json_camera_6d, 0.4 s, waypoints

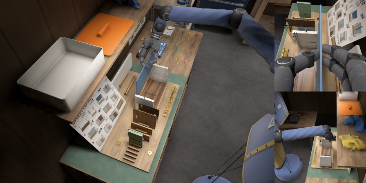R 57 -176 1394, -32 93 18, -90 -36 23, 0, tips 0 -10 176, 15 10 177, -15 10 177. Base. Camera 1332, -1 -61 -79
{"arm": {"position": [0.057, -0.176, 1.394], "rotation": [-0.276, 0.093, -0.957, -0.905, -0.360, 0.226], "gripper": 0.000, "thumb": [0.000, -0.010, 0.176], "index": [0.015, 0.010, 0.177], "middle": [-0.015, 0.010, 0.177]}, "base": [0.000, 0.000, 0.000]}

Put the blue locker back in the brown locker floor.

{"arm": {"position": [0.057, -0.170, 1.403], "rotation": [-0.271, 0.090, -0.958, -0.905, -0.364, 0.221], "gripper": 0.000, "thumb": [0.000, 0.014, 0.162], "index": [0.015, -0.010, 0.167], "middle": [-0.015, -0.010, 0.167]}, "base": [0.000, 0.000, 0.000]}
